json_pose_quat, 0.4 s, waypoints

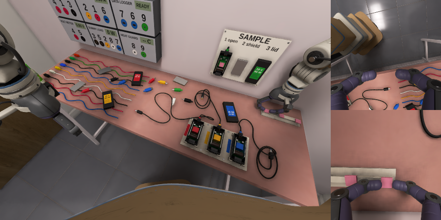R 399 -527 11, 0 0 -100, 51 86 0, 17, tips 0 -15 128, 0 19 131. L 289 232 206, 0 0 -100, 64 77 0, 32, tips 0 25 130, 0 -24 131. Base. Head -6 54. Camera 90 -8 525, 58 -6 -81, -10 -99 0
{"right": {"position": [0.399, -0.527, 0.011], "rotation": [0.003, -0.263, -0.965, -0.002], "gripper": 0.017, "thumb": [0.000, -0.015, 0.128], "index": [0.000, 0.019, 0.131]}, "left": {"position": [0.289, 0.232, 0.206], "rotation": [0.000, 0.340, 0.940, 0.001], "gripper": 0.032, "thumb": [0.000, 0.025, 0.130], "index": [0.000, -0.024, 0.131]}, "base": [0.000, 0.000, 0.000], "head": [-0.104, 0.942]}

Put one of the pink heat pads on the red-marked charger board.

{"right": {"position": [0.399, -0.528, 0.017], "rotation": [0.003, -0.264, -0.965, -0.001], "gripper": 0.000, "thumb": [0.000, -0.014, 0.129], "index": [0.000, 0.013, 0.129]}}
